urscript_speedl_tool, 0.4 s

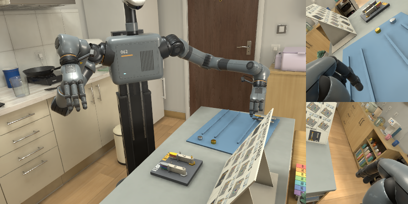R -283 272 807, 0 100 0, 28 0 -96, 96, tips 17 -13 122, 29 106 123, 6 107 125, -18 107 121. L 490 515 1140, -1 100 -1, 42 1 91, 14, tips 17 -25 124, 25 -68 125, 6 -44 75, -13 -40 67. Base. Camera 596, -3 34 94, 100 7 0

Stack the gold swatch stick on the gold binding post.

speedl(in_tool([0.000, 0.000, 0.000, 0.00, 0.00, 0.00]), a=5) # right
rq_move(0) # right
set_thumb([0.000, 0.000, 0.000]) # right
set_index([0.000, 0.000, 0.000]) # right
set_middle([0.000, 0.000, 0.000]) # right
set_ring([0.000, 0.000, 0.000]) # right
speedl(in_tool([-0.128, 0.196, 0.010, -0.01, -0.01, 0.08]), a=5) # left
rq_move(217) # left
set_thumb([0.000, 0.000, 0.000]) # left
set_index([0.000, 0.000, 0.000]) # left
set_middle([0.000, 0.000, 0.000]) # left
set_ring([0.000, 0.000, 0.000]) # left
set_base([0.000, 0.000, 0.000])
